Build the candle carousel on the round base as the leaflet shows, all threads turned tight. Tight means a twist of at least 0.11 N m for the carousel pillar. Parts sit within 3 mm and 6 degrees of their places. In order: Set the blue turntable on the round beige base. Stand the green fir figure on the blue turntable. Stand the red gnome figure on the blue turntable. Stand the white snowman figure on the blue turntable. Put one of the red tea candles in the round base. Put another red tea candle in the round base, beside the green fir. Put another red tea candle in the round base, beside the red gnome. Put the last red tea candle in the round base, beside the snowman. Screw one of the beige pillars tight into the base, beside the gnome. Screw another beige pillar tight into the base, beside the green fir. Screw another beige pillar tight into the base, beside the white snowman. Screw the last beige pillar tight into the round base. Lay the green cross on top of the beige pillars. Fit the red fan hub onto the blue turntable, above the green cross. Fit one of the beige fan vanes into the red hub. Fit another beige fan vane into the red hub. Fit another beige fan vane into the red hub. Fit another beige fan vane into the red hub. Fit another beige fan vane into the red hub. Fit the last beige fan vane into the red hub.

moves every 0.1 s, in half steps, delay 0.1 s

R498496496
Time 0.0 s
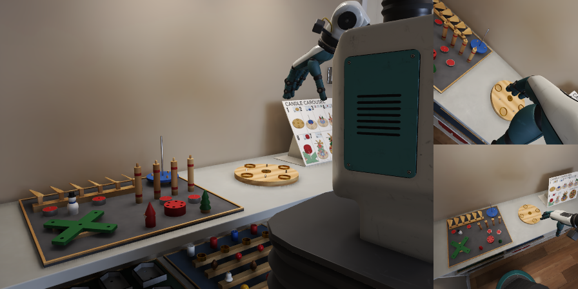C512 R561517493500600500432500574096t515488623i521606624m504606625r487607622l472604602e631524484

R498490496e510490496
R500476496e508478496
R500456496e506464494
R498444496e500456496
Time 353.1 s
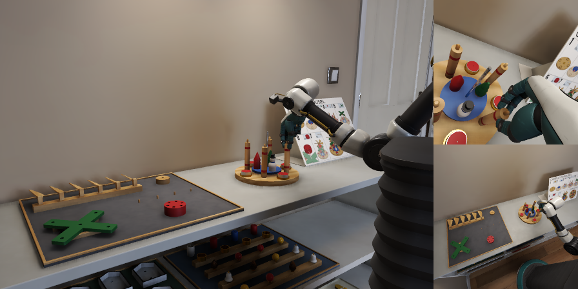C512 R565566562499600496498504600012t514533624i524560625m506560625r490542557l478542551e617556489

R498496498502594494500t501506498i499498499m500498499
R500496496502512498500t501502500i500499500m500499500
R502496496500430500500t501499500i500502500m500502500
R504496496498386502500t501497500i500504500m500503500
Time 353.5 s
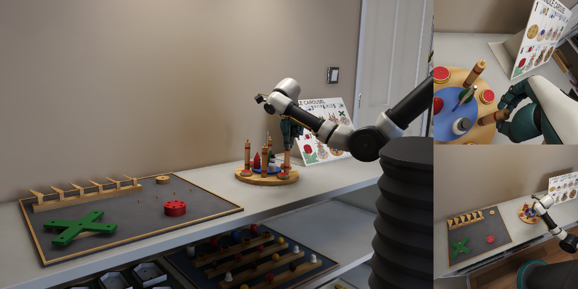C512 R565566562499600497534503594014t514532625i524561625m506561626r490542557l478542551e607550489

R502496498500380502500i500503500
R500496498500380504500
R500496498500382504500m500501500r500499502l500499501
R500496498500384504500m500501500l501498503
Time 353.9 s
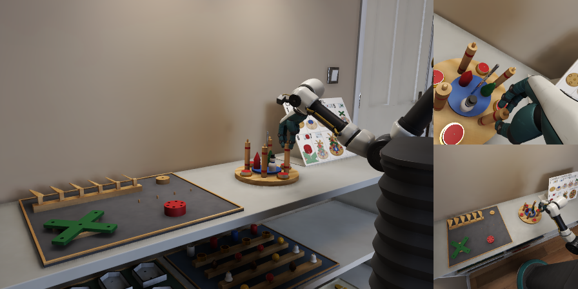C512 R565566562501600497456503590019t514529624i524564625m506563625r490542557l478542551e622557492

R500498496500388504500r500499506l501498506
R500496496498386506500r500499505l500500504
R502496496498386504500t501504500i500497500m500496500r500499506l500499505
R502496500498382504500t501505500i500495500m500495500
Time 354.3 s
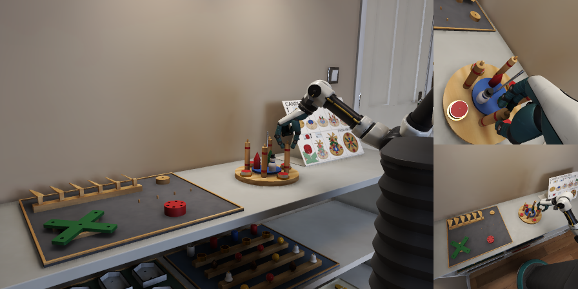C512 R565566562501600498406502533020t514529624i524564625m506564626r490540563l478540556e638555507

R500496500498386504500m500495500
R500496498496452504500t500501500i499499500m500499499
R500496496498540500500t500504499i499498499m500498499
R504496494500600498500t500508497i499497498m500497498r500500497l501500497
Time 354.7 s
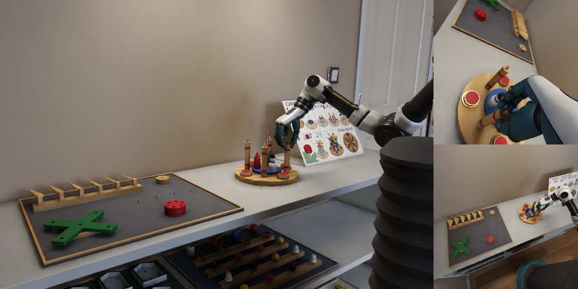C512 R565566562500600497402500478014t515532625i524561626m506560626r490540566l478539559e639546518

R502494494500616498500t501509497i499496498
R500494496500616498500r500500497
R498496498500612496500i499495499m500495498r500500497l501501498
R498496498500612496500l501501498
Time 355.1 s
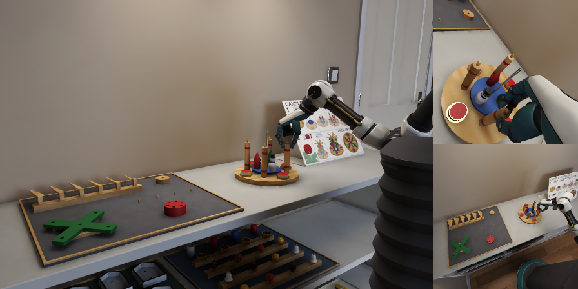C512 R565566562499600496417502556013t514534624i524562625m506561625r490540562l479539556e638556506

R498494498500616494500t502507498r500500497l500500498
R498496496500618494500r500500497l500500498
R498496496500620494500
R498496496502622494500m500497499r499501498l500501498
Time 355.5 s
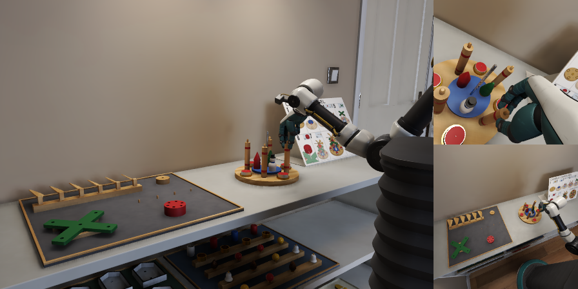C512 R565566562499600496481504598012t515533624i524561625m506560625r491540559l479540553e621557491

R498494498500622492500
R498494498500580494500t501504499i500498499m500498499r500500499
R500494498500494498500t500501500i500499500m500499500r501499501l500499501
R502496498500418502500t501498500i500502500m500502500
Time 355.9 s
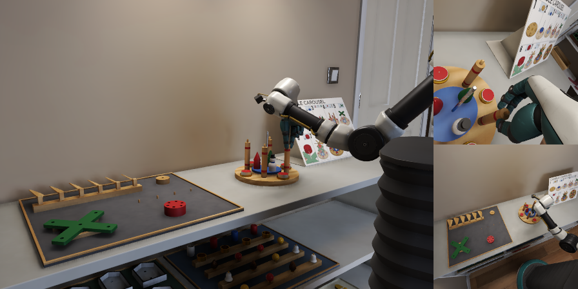C512 R565566562499600496544503590013t514533624i524561625m506560625r490540557l479540552e606550489

R502494498500384504500i500503500r500500501
R502496498502380504500m500502500
R500496498502380504500m500501500
R500498498500382504500
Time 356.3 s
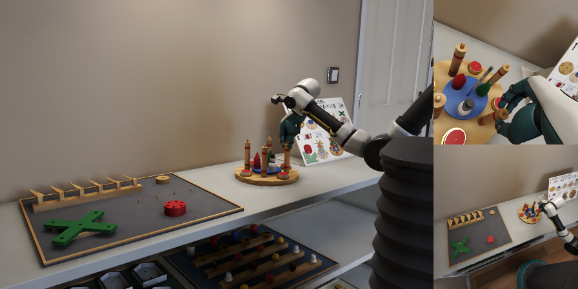C512 R565566562500600497471503596017t515530624i524564625m506562625r491540559l478539553e618557490

R500496498500386504500
R502496496500388504500
R500496496498386504500m500501500r500500501l501500501
R500496498498384504500t500504500i500496500m500495500r499500507l500500507
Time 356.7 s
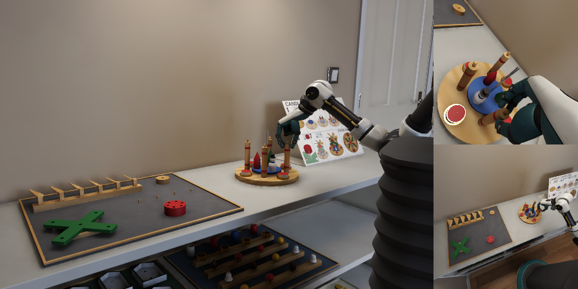C512 R565566562501600498412502547018t515530624i524564625m506562625r491540559l479539553e636556503

R500496500498384504500
R500494500498388506500i500496500m500498500
R500494498498424504500t500501500i499500500m500499499
Rt500506498i499498499m500498498r500501499l501500499
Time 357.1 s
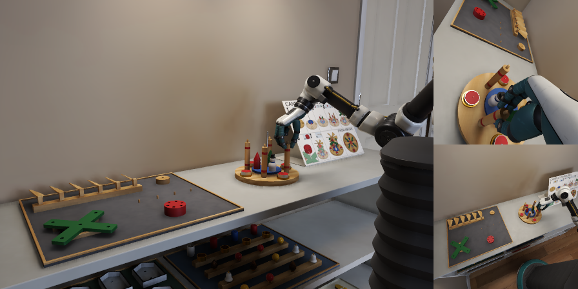C512 R565566562501600498402500480014t515532624i525562625m506560626r490540565l478539560e639547518

R502494496498494500500t501509497i499496498m500496498r500500497l501500497
Ri499496499
Rm500496499r500500497l501500497
R502496496500526500500r500500497
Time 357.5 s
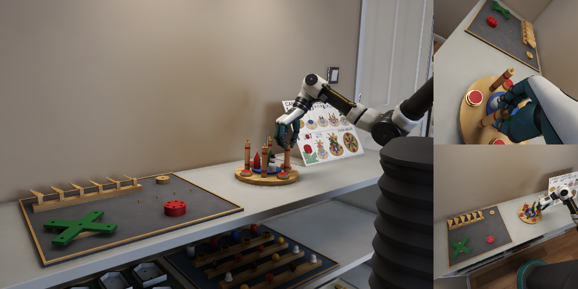C512 R565566562500600497406499466013t515533624i524561625m506560625r490540563l479539557e638544520

R502496496500570498500l501500498
R502496494500604496500r500501497l500500498
R500496494500616496500
R500496496502616496500m500495498r500501497l500500498
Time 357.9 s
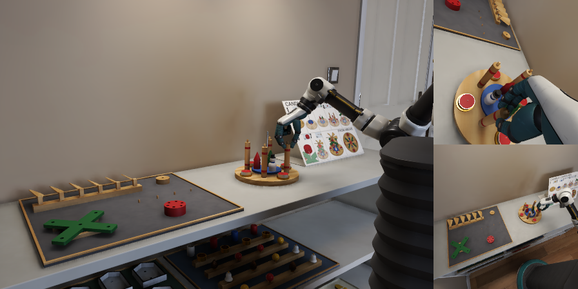C512 R565566562500600496401501514012t515533624i524561625m506560626r490540560l479540555e642550515

R500496496502614496500
R500496496500614496500r500501498l500501498
R500496496500614496500
R500496496500618494500
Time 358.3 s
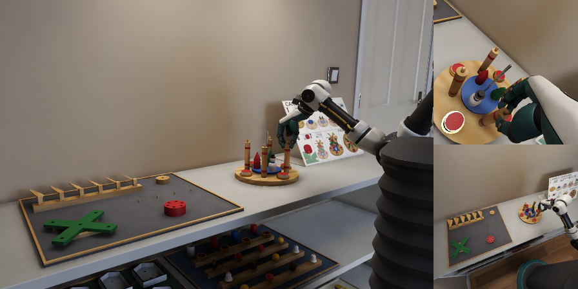C512 R565566562499600496439502579013t515533624i524561625m506560625r490541557l478540552e632558499

R498496496500620492500t500508498r500501499l500501499
R498496496500620492500
R498496496502622494500
R500496496502602494500t501506499i500497499m500497499
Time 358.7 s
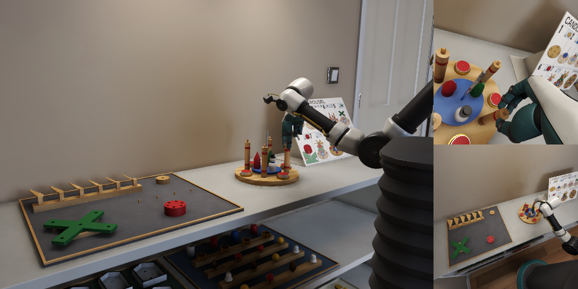C512 R565566562499600496516504599013t514533624i524561625m506560625r490542556l478541551e614555489

R500496496502522496500t501502500i500499500m500499500
R500496498500438500500t502499500i500501500m500501500
R502496498500390504500t502497500i500503500m500503500
R502496498500378504500
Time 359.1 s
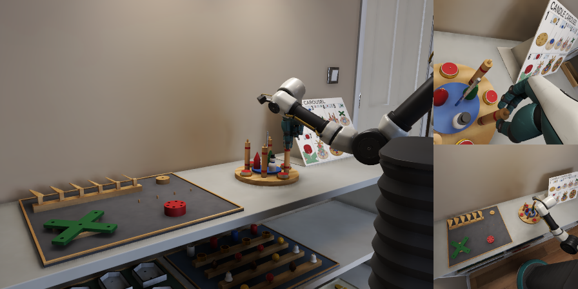C512 R565566562500600496528503596014t514532624i524562626m506560626r490542556l478541551e609552488

R502496498502380504500
R500496498502382504500m500502500r500499502l501499502
R500496498500384504500r500499503l500499503
R500496496498388504500r500499507l501497504
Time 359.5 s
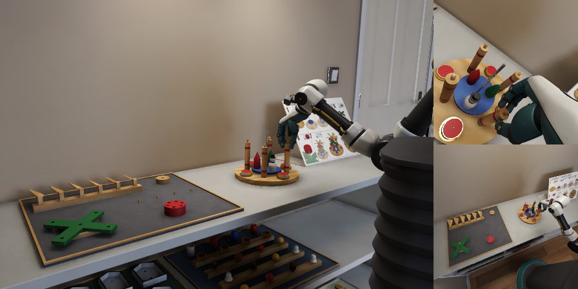C512 R565566562500600497448503586019t514529624i524564625m506563625r490542556l478541552e626558494

R502496496498388504500r500499506l500499505
R502496496498386504500t501502500i500498500m501497500r500499506l501499505
R502496498498384506500t501505500i500495500m501495500
R500494500498384506500m500495500
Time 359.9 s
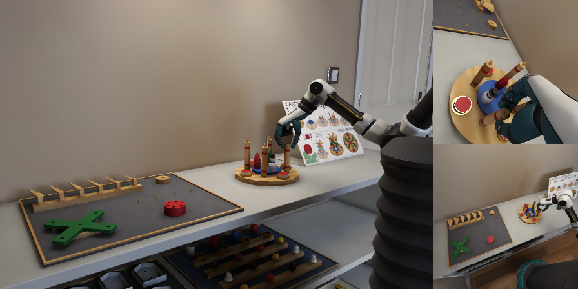C512 R565566562501600498401502515018t515530624i524563625m506563626r490540565l479539558e640553510

R500494500498414504500t500504500i500495500m500500499
R500494498498456502500t500502499i499498499m500498499
Rt500507497i499497498m500496498r500501498l500501499
Rt500507498i499498499r500500497l500500497
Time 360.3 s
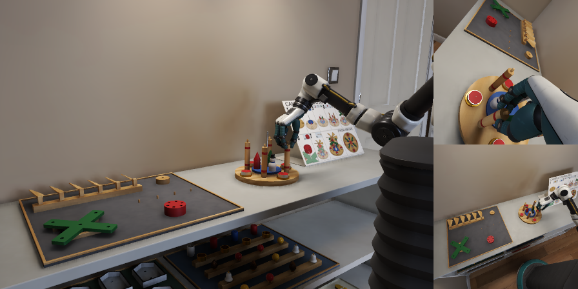C512 R565566562500600497406499466014t516532625i524560626m507561625r490540566l479539559e638545520

hold
Rr500500497l501500497
R500496498500502500500i499497499r500500497
R502496498500534498500l500501498
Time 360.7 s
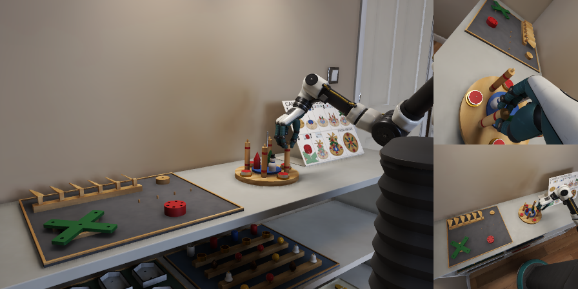C512 R565566562500600497406499466013t515533624i524561625m506561625r490540562l479539556e638544520

R502498496500578496500r500501498
R502496496500608496500
R500496496500616498500l500501499
R500496496502616498500t502507498i500495499m500495499r499501498
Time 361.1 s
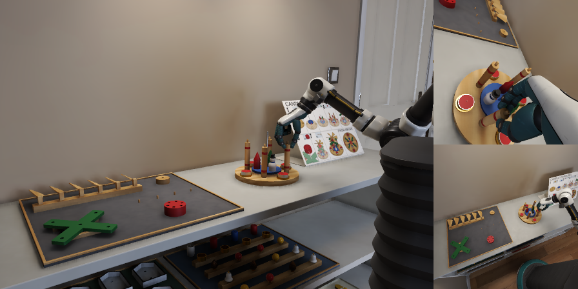C512 R565566562500600496402501518013t514533624i524561625m507561625r491541559l479540554e642550514

R500498496502614496500t503508498l500501498
R498498494500612496500i499494498r500501498
R498498494500614494500t505508498r500501498l500501498
R498498494500616494500
